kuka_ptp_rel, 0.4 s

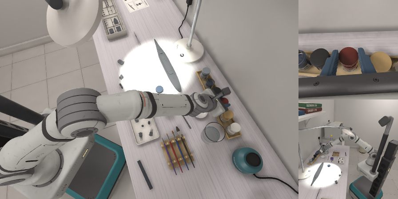R joints -43 52 75 87 5 89, 660 577 66, 53 60 -60, 75 -66 0, 38. Torso joints 350. Camera 515 190 718, -23 36 -91, 90 43 -6

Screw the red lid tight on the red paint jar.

PTP_REL {A1 -4.32, A2 0.97, A3 -1.53, A4 18.37, A5 -16.31, A6 -5.71}
GRIP(28.7)
